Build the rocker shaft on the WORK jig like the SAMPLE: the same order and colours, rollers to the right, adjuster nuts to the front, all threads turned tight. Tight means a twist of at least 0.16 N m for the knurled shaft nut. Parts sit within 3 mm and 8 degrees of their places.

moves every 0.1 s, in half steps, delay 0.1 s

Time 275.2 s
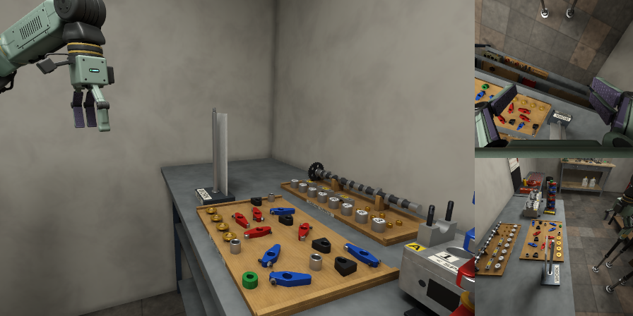C511 R421514389500600500429500571120e340482414

hold
R500494500
R500480500e500482500
R500466500e500464500
R500458500e500456502
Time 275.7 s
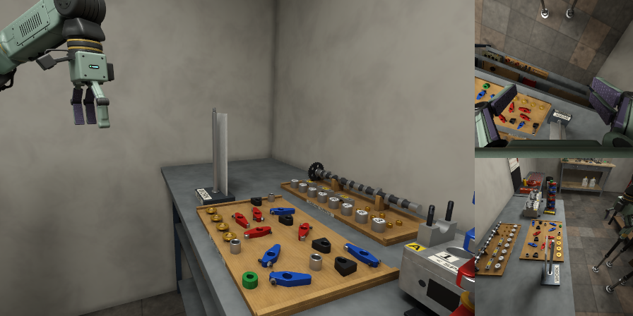C511 R421511389500600500429500571120e340480414

R500466500e500464502
R500482500e500480500
hold
hold
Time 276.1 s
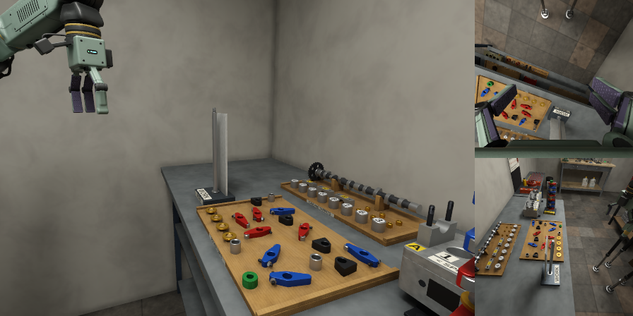C511 R421505389500600500429500571120e340473414

hold
hold
B501499500
B508496502
B520491504
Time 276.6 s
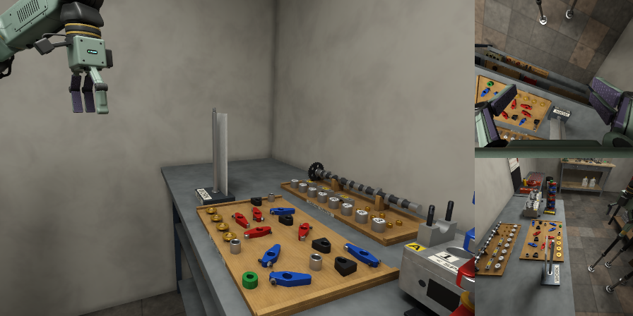C511 R422505389500600500429500571120e340473414

B533485506
B544480508
B552476510
B556474511
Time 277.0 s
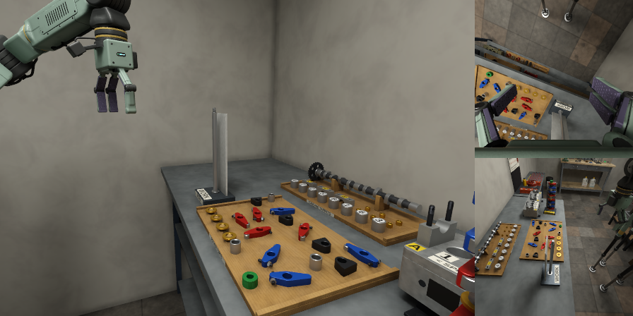C511 R435505397500600500428500569120e351473419

B557474511
B555475510
B551476510
B543480508
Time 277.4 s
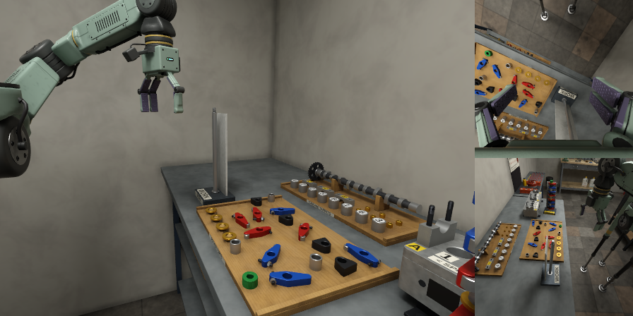C511 R457505410500600500426500567120e371473430

B534484507
B521491504
B508496502
hold
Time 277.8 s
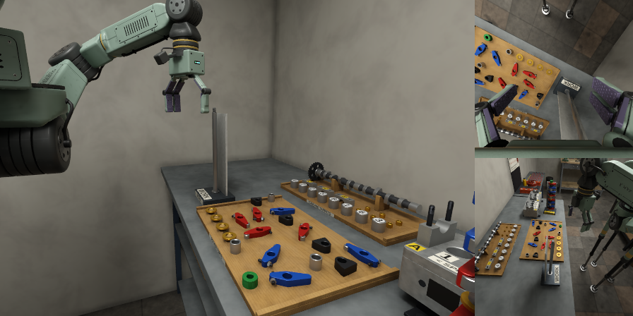C511 R468505417500600500424500566120e384473437

hold
hold
hold
hold
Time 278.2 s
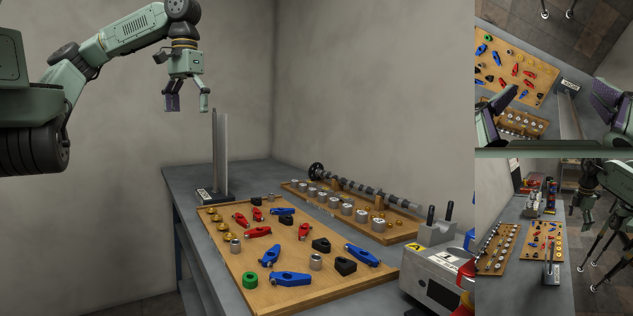C511 R467505417500600500424500566120e384473437

hold
R507518493500498500460
R519540485500494500460
R531568477500486500460e527520519
R540590469500478500460e541534530
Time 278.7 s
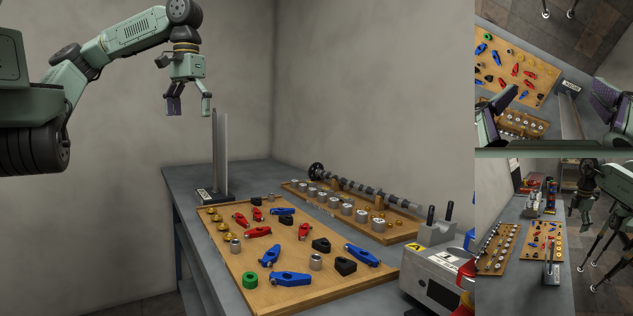C511 R469509415500600500423500564117e385473437

R547606464500472500460e556550537
R550614458500466498460e563548532
R553618457500464498460e573558534
R553618457500464498460e576556528
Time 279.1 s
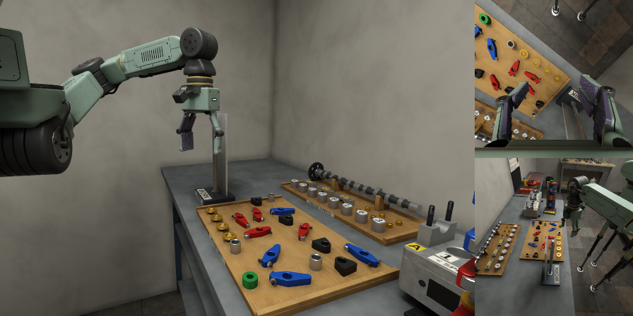C511 R479530408499600500412499548083e397482444

R550618460498468498467
R543614465498472498500
R531598477500482498500
R517578487500490500500
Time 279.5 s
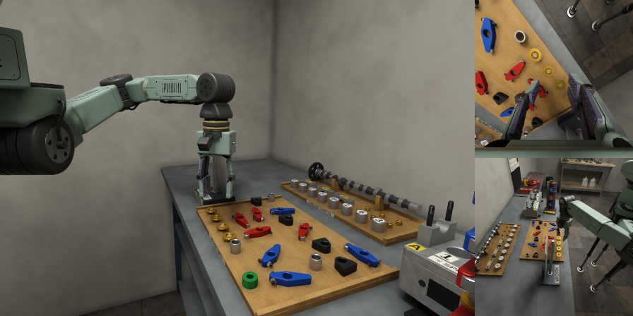C511 R489555399500600500403500526047e413492448

R507556495
R502536498
R500520500500500498500
R500510502
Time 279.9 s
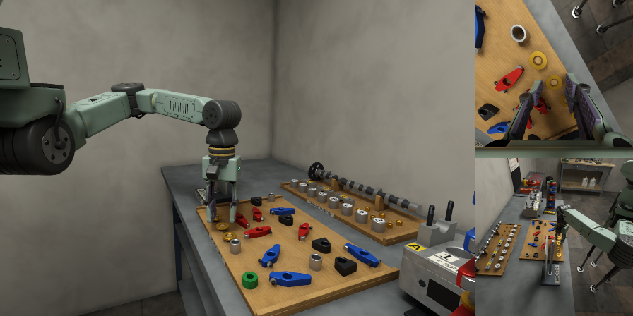C511 R491568397499600500402499522041e417497448

hold
hold
hold
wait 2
R500510498
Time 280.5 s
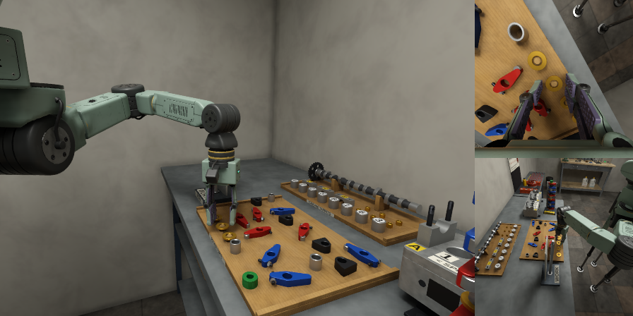C511 R491569397500600500402500522041e417497449

R499520496
R498522498
R498516500500500500489
R500508500
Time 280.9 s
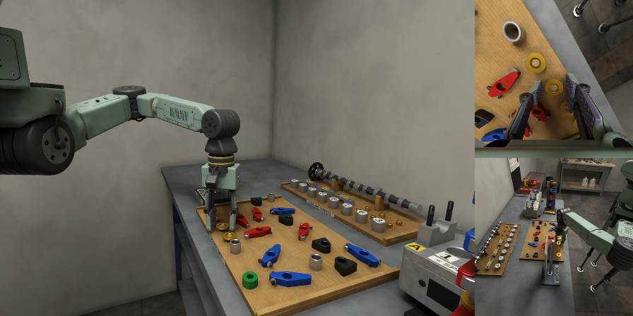C511 R491573397500600500402500522041e418499449

hold
hold
R500498500500500500493
R500482500
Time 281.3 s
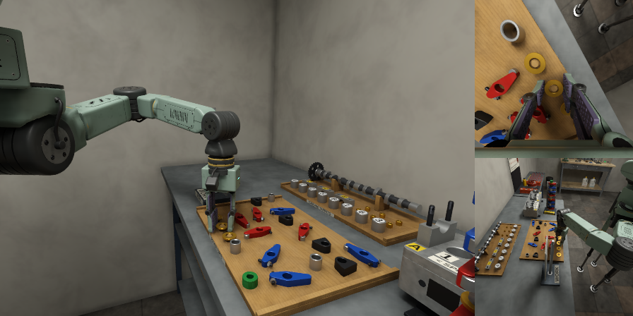C511 R491574397500600500402500522032e418499449

R500460500
R500432502500502500500
R497410504500504500500
R492392511500508500500
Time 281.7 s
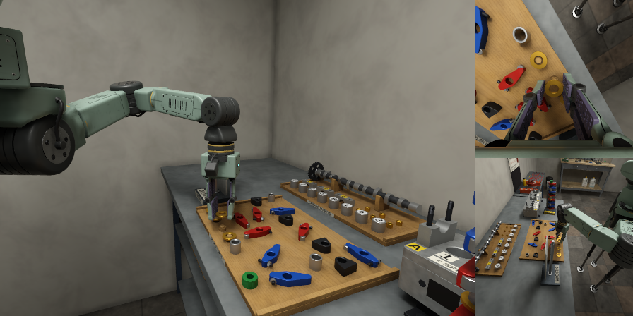C511 R491563397500600500403500523032e417495448

R489380518500514500500
R483378527500520502500
R477380535500524502500
R472382544500526502500
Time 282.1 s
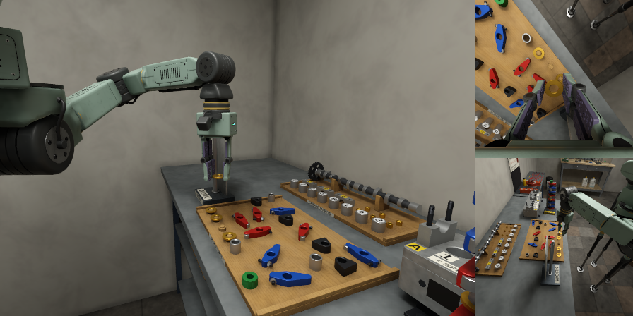C511 R488538402500600500406500533032e410487446

R466390551500528502500
R462390562500530500500
R459398568502530500500
R455406577502530502500e454472484
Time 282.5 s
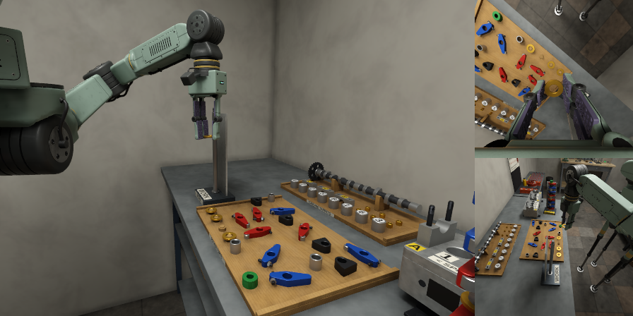C511 R481515413501600499414501552032e402484445

R456416587502530502500e453468479
R456434598500528502500e451470477
R458452610500528500500e458484484
R474472619502524500500e479490492
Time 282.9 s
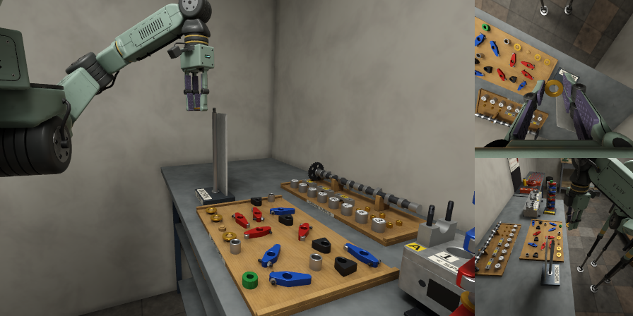C511 R472499432500600499427501569032e393479441

R497486615502520500500e505490497
R523496600502516500500e529488499
R539502576504512501500
R540504548
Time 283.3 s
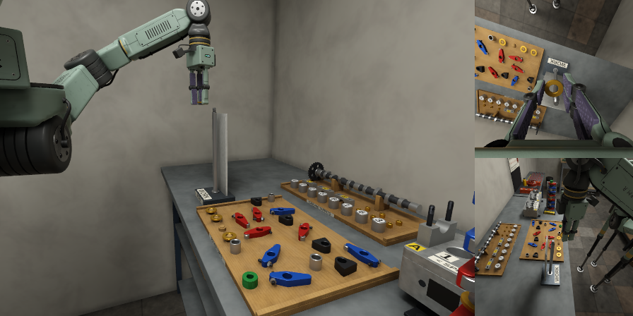C511 R473496454500600499437501578032e393476441

R531504528502502498500
R518502513502502498500
R509502508
R506502503500500500500
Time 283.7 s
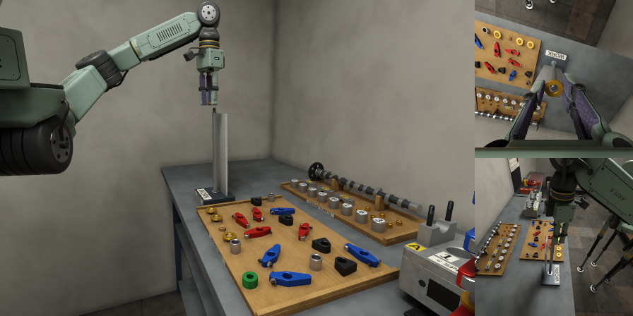C511 R478496459500600500439500579032e400477441

hold
hold
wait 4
R502502502
R505504505
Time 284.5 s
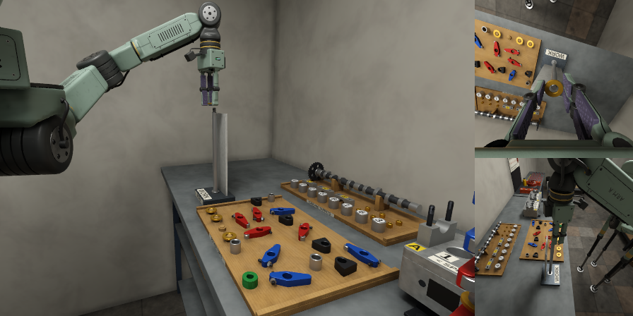C511 R479496459500600500439500579032e400477441

R505506505
R506510503
R502518502
R500526500
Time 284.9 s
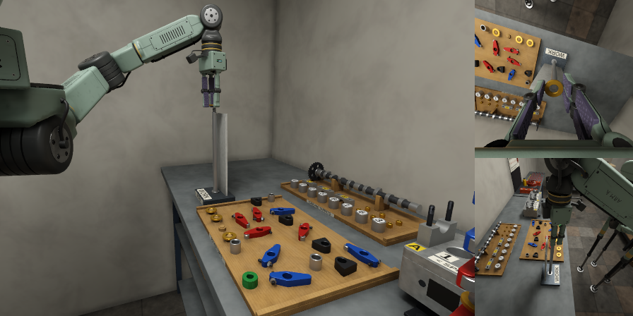C511 R480498460500600500439500579032e401477442

R500530500
R500530500
R500532500503500496500
R500536500508500491500
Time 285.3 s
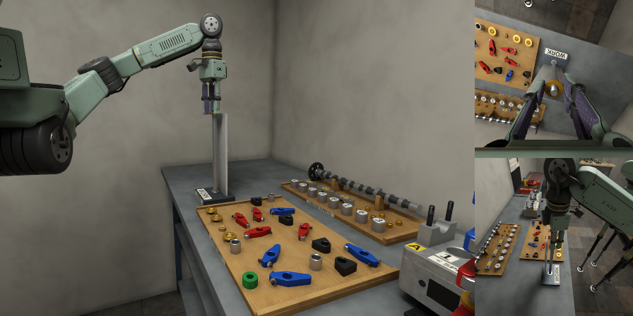C511 R480504460500600500439500579032e399480443

R498540500514500480500
R496544497519500473500
R496542497524500470500
R496540497524500470500
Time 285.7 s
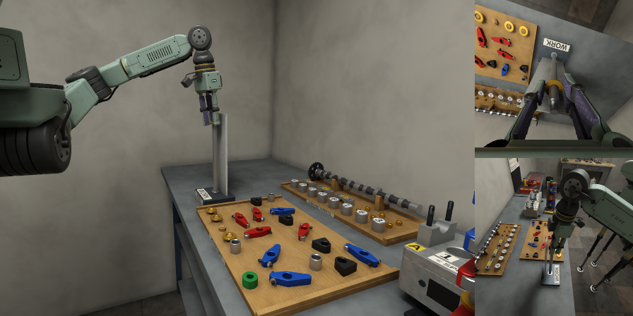C511 R479513460515598512439500579030e389487444

R496542497524500470500
R496548499521500471500
R498558498514500480500
R498570498506500489500
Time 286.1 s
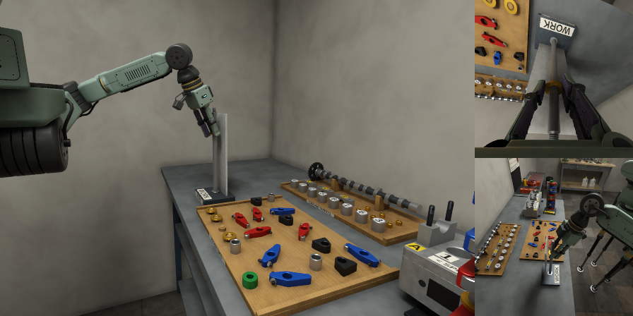C511 R479523459536589528439500579030e373497443

R498580498
R498584500
R500588500
R500586500
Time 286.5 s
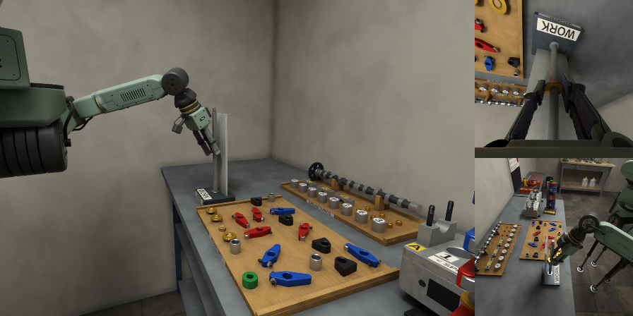C511 R479539459539587530439500579030e368508443

R500584500500500502500
R498584500
R498582498
R500580498
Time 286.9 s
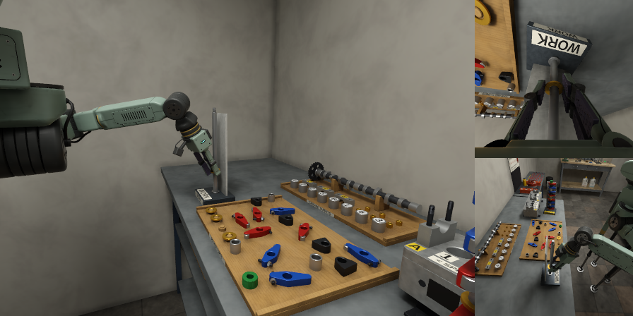C511 R479557459539587530439500579030e366516443

R500564500
R500544500498500502511
R500522500
hold
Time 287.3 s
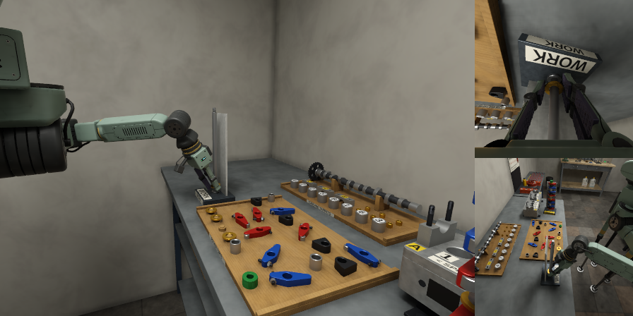C511 R479569459539587530439500579033e365523442

hold
R498500500
hold
hold
hold
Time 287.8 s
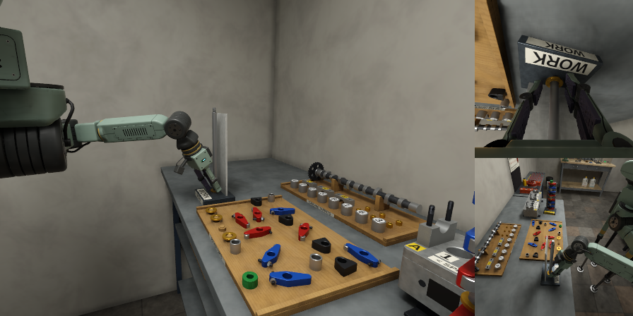C511 R479569459538587529439500579041e365523442

R491484494e492498497
R479472484500500500540e477494490
R454480463500500500540e456496474
R441490443500502500540e443498465
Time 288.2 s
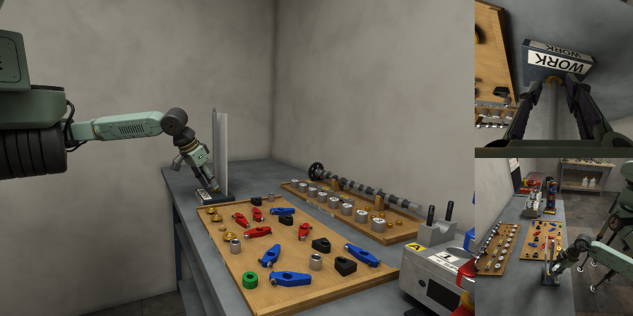C511 R476566457539587530439500579045e363523441

R474466432497502504537e483476491
R517432428495504507500
R553408434492506513500
R566412439486508520500
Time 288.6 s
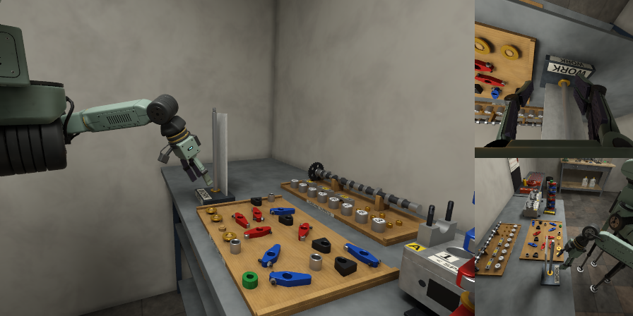C511 R472556443536589527440500580077e360517439

R576416439482508523500
R580430427481508527500
R581460413481510527500
R578492404481510529500
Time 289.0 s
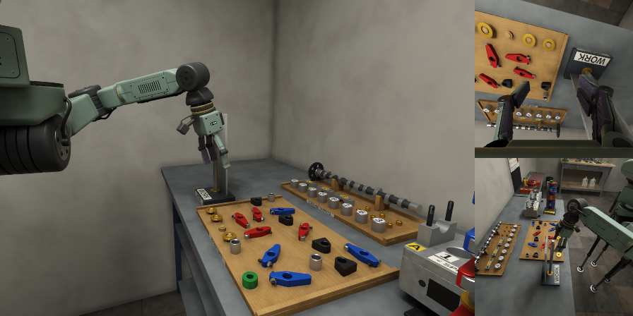C511 R488540428521597514445500584085e387499448

R564540414483510525500
R552574428486510522500
R536600450489508514500
R519608471494506509500
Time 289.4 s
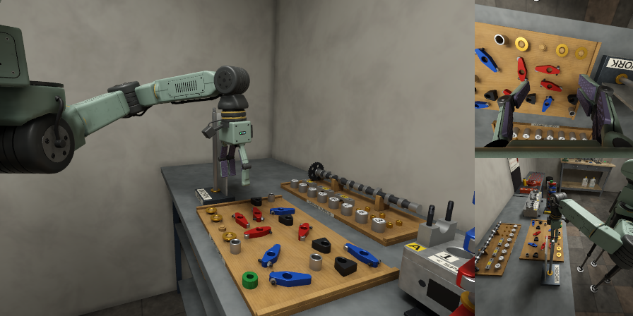C511 R501549411503600502451500587085e416496449

R509598485
R503574494
R500550498
R500534502
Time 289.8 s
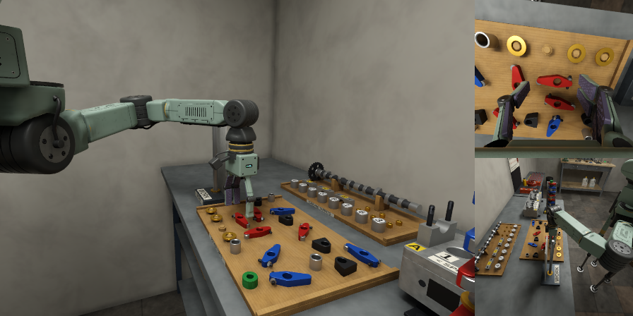C511 R503568408500600500453500588085e422505449

R500518502
R500508500
R500502500
hold
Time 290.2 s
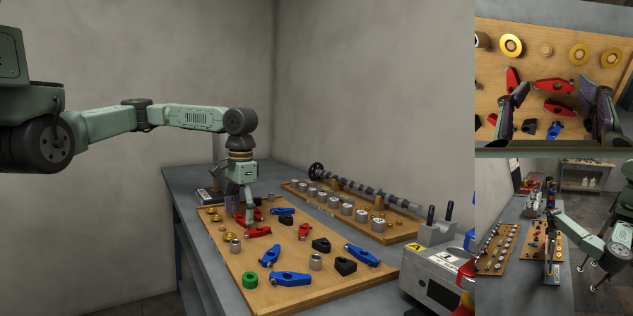C511 R503572408500600500453500588085e422508450

hold
R500508500
R498516500500502500500
R498518500
R500512500500500500491
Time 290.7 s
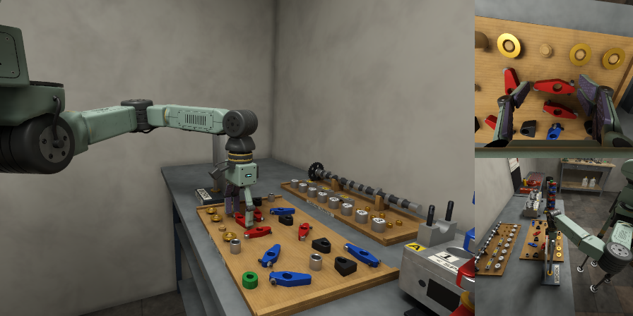C511 R502574408500600500453500588085e422508450

R500508500
hold
R500500500
R500496500500500500495
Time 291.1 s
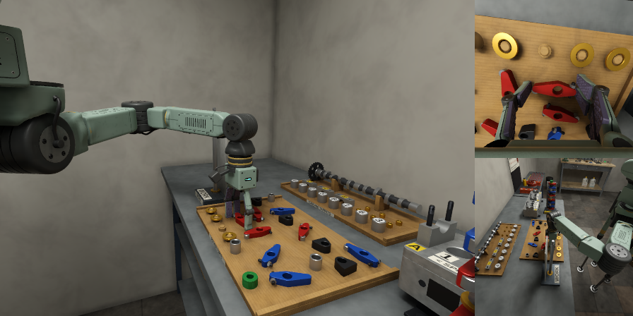C511 R502575408500600500453500589076e422509450

R500480500
R500460500
R498434502
R497412504
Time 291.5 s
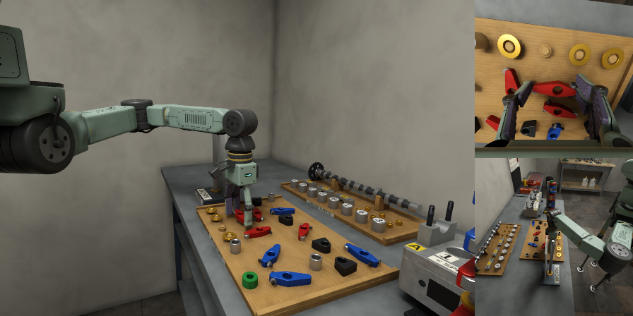C511 R502571408500600500453500588076e422507450

R493394507
R488382512500498502500
R480376519
R475378524500496502500
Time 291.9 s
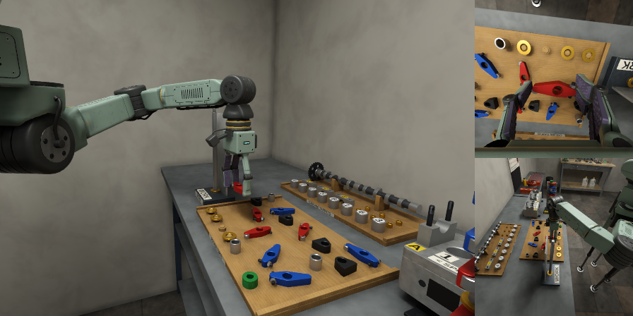C511 R501550410500600500453500588076e419497448

R469380527500496500500
R466384532
R461386538500498500500
R456388543500496502500
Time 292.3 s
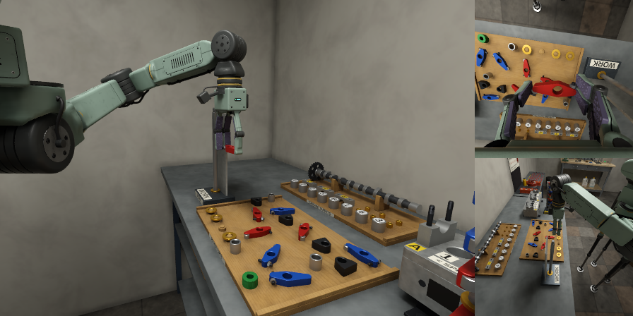C511 R495524415501600500451500587076e413486446

R449398546500496502500
R441406554
R431434569500498500500e443486488
R428460584500496500500e431488486
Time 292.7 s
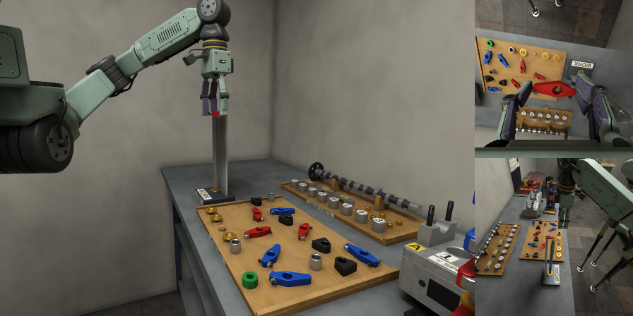C511 R484502425500600500449501586076e404479443

R453484601e452490487
R486496609502498502500e487490494
R515504598e520494500
R531504577e536496502
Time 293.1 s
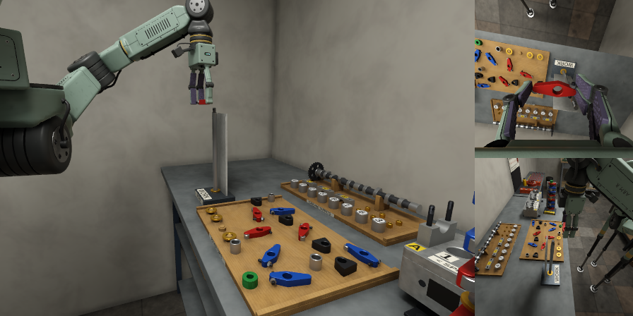C511 R474496445500600499448501585076e395478441

R531502552
R524502535
R515504519
R508502512
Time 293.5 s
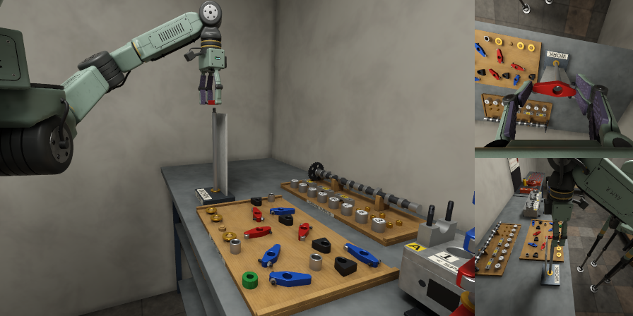C511 R480497457500600500448500585076e402477442

hold
hold
hold
R500506498500498500500
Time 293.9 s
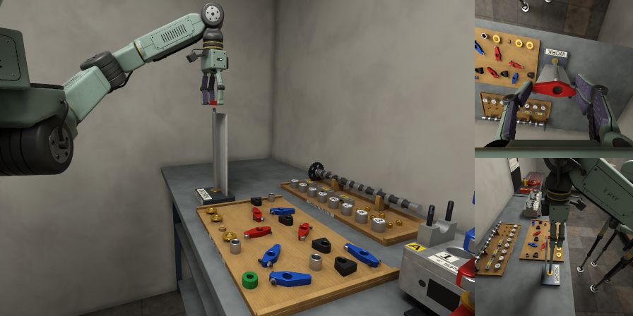C511 R481497459500600500447500585076e403477442

R500514498
R500524500
R500528500
R500528500
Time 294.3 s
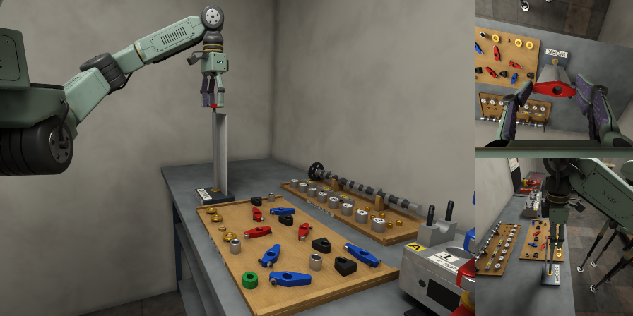C511 R481500459500600500447500585076e402479443

R500530500500500498500
R498534500503500492500
R498540500509500485500
R498540500514500478500
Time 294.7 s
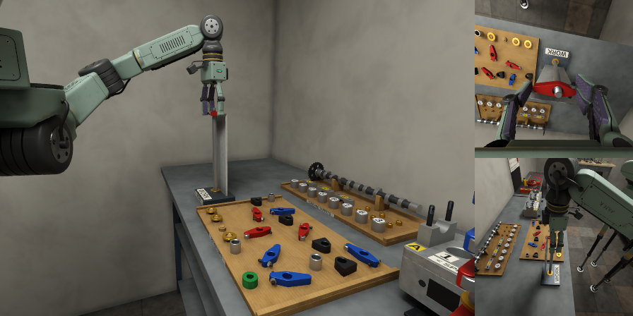C511 R481506459502600501447500585076e398482444

R496542497518500471500
R496542497520500469500
R496542497520500469500
R496544497518500469500
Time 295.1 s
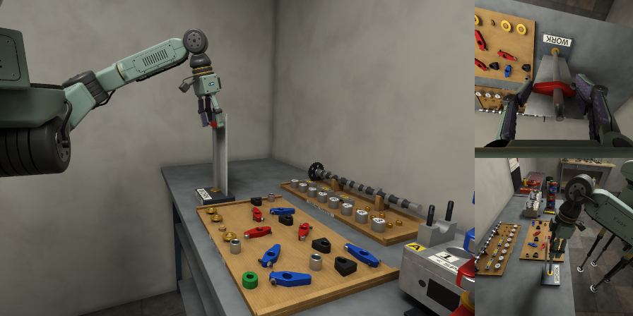C511 R480515459521597514447499585076e384491445

R498548498518502469500
R498560498512502480500
R500570498504500491500
R500580500
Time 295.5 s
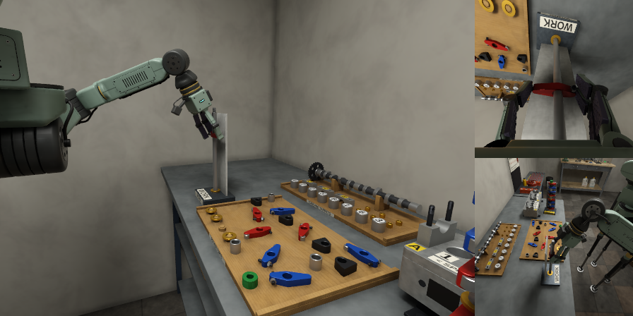C511 R480526458540588526447499585076e371504444

R500580500
R500582500
R500582498
R500582498
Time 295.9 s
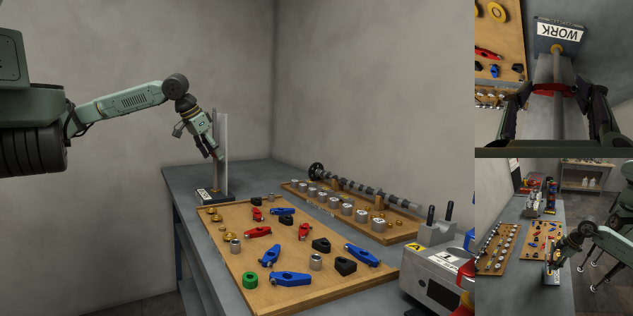C511 R480543458541587525447500585075e367514443

R500582500
R500580500
R500576500
R500560498
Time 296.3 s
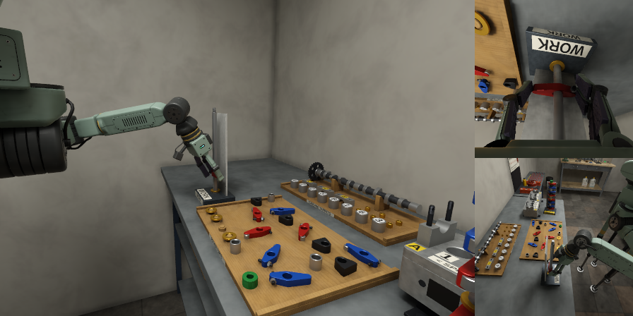C511 R480560458541587526447500585075e365523442

R500544498502500500510
R500522498500500500509
hold
R498500502
